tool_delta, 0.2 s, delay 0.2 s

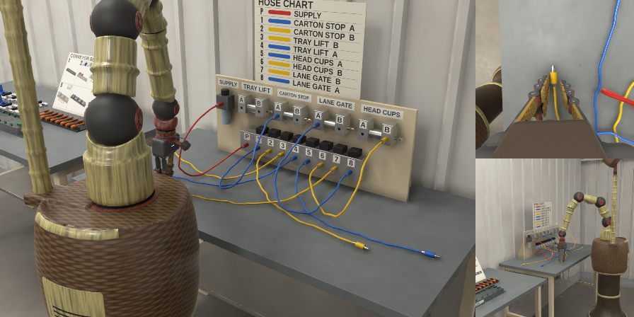R -260 779 1663, -7 100 4, 48 0 88, 25. Base. Camera 805, -1 38 92, 100 2 0

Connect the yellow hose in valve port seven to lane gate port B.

R499499507500500498475 B500500500
